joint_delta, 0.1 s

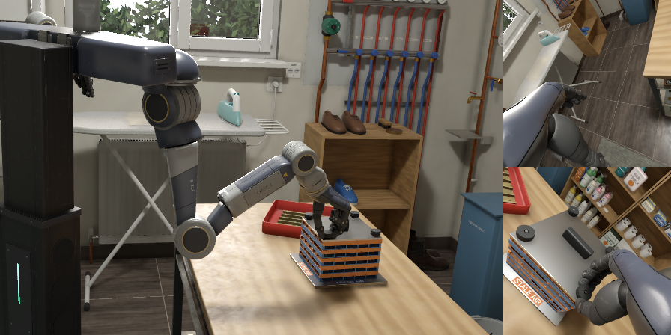R joints 88 19 -42 109 22 -86 -9, 370 -483 139, 0 0 -100, 88 -47 0, 17, tips 15 30 124, 23 62 125, 5 62 125, -10 43 56, -22 41 51. L joints -94 -66 144 125 79 -113 18, 336 357 364, 0 0 -100, -100 0 0, 96, tips 15 12 123, 21 -106 124, 4 -106 125, -13 -107 122, -28 -104 102. Torso joints 658. Base. Camera -1060 -1127 746, 82 50 -28, 54 -84 6

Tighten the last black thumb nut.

R449478495525355492677485t503529488i498484494m500487494r500500500l500500500 L501501500500500500499500 B500500500
